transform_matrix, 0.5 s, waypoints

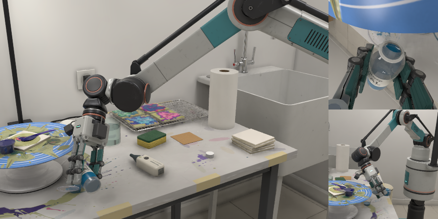R 466 654 72, -51 41 -76, 10 -84 -53, 40. Camera -336 911 534, 80 -50 -32, -53 -85 0
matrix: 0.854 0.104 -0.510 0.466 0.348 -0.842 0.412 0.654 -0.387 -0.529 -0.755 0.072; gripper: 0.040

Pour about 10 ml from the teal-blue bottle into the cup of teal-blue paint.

matrix: 0.797 0.037 -0.602 0.466 0.346 -0.845 0.407 0.655 -0.494 -0.533 -0.687 0.076; gripper: 0.038
